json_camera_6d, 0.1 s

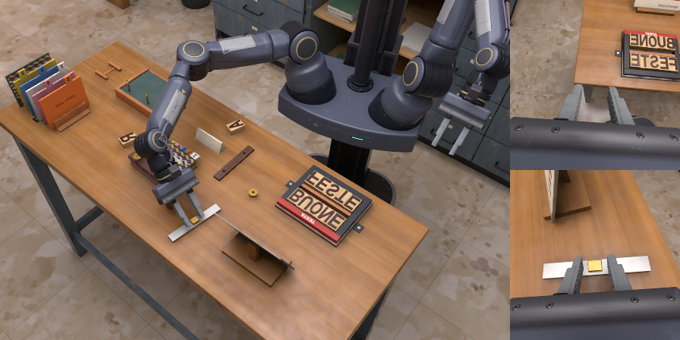R -163 126 1340, 46 86 21, -76 50 -41, 34. L 469 -59 1252, -42 87 27, -77 -50 40, 36. Base. Camera 1143, 0 -64 -77
{"right": {"position": [-0.163, 0.126, 1.340], "rotation": [0.466, -0.027, -0.884, -0.758, 0.503, -0.415], "gripper": 0.034}, "left": {"position": [0.469, -0.059, 1.252], "rotation": [-0.486, 0.040, -0.873, -0.768, -0.496, 0.405], "gripper": 0.036}, "base": [0.000, 0.000, 0.000]}

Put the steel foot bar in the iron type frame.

{"right": {"position": [-0.163, 0.125, 1.340], "rotation": [0.466, -0.027, -0.884, -0.758, 0.502, -0.415], "gripper": 0.011}, "left": {"position": [0.469, -0.059, 1.252], "rotation": [-0.485, 0.040, -0.873, -0.768, -0.496, 0.404], "gripper": 0.036}, "base": [0.000, 0.000, 0.000]}
